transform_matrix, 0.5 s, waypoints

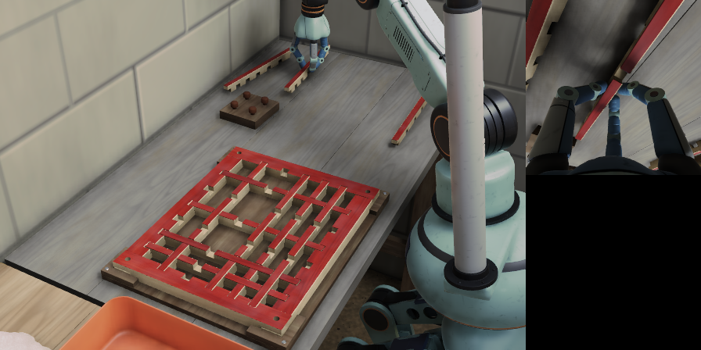R 492 -411 31, 0 0 -100, -100 -7 0, 16, tips 0 -19 147, 12 9 145, -12 8 145. Base. Camera -245 1161 889, 40 -71 -58, -87 -49 0
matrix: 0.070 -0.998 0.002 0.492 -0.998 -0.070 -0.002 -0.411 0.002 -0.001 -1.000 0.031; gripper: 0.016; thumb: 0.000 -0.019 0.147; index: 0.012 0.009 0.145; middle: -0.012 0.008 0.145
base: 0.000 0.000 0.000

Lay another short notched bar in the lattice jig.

matrix: 0.216 -0.976 0.010 0.470 -0.976 -0.216 0.004 -0.351 -0.001 -0.011 -1.000 0.092; gripper: 0.001; thumb: 0.000 -0.011 0.143; index: 0.007 0.005 0.143; middle: -0.006 0.003 0.142
